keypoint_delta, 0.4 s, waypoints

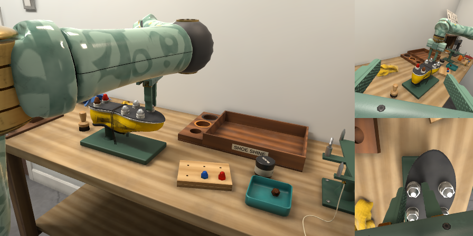R -70 274 758, 1 100 0, -22 1 -98, 27. L -528 134 794, 97 7 25, 25 1 -97, 110. Base. Camera 1189, 1 38 92, 100 -3 0

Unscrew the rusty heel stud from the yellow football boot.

R495485501500501500500501500 L500500500 B500501501
